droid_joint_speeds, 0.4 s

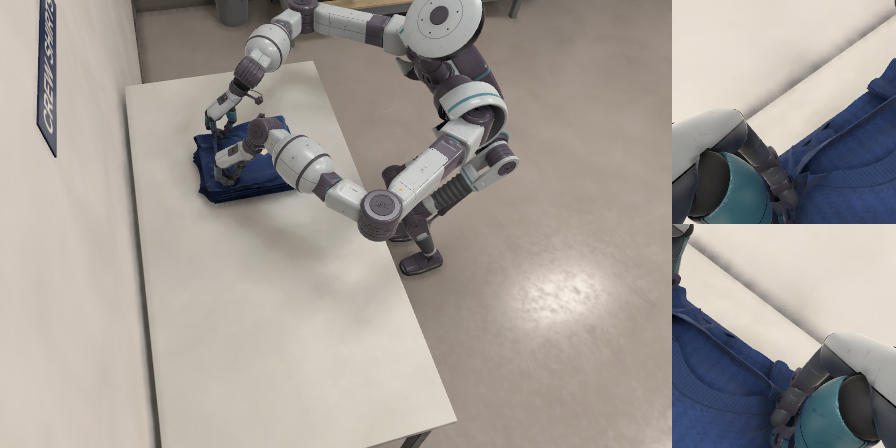R joints 118 44 -79 101 56 -73 53, 852 -137 90, 2 0 -100, 99 11 2, 0, tips 24 54 151, 30 73 154, 6 67 152. L joints 123 37 -86 99 56 -73 62, 858 74 88, 1 0 -100, -100 6 -1, 0, tips 21 -56 150, 31 -67 154, 6 -65 152. Torso joints 293. Base. Camera 935 1270 1509, -21 -54 -82, -96 28 6

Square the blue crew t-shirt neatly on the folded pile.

[0.01, 0.00, 0.01, -0.01, 0.02, -0.01, -0.01, 1.00, 0.000, 0.002, -0.001, -0.001, -0.004, -0.001, -0.002, -0.003, 0.000, 0.01, 0.00, 0.01, 0.00, 0.01, -0.02, -0.01, 1.00, 0.000, 0.000, 0.000, 0.000, 0.000, 0.000, 0.000, 0.000, 0.000, 0.000, 0.000, 0.000, 0.000]
